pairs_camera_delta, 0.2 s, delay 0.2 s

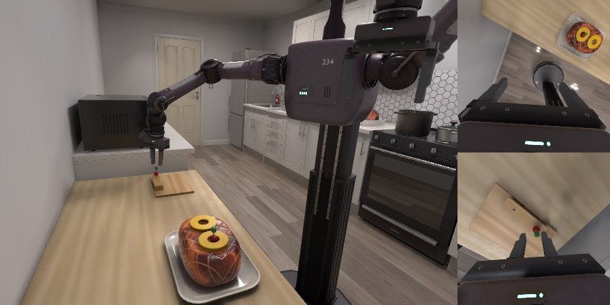R -338 45 1198, -8 95 29, -92 -18 35, 31. L 281 -109 472, -3 96 27, -69 -21 69, 110. Base. Camera 490, 3 -96 -27

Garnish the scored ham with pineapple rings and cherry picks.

R: position x=-5 y=-1 z=+10 rotation rx=+0.1 ry=-0.1 rz=+0.2 | L: position x=+0 y=+0 z=+0 rotation rx=+0.1 ry=+0.0 rz=+0.0 | base forward=+0 left=+0 turn_left=+0.0
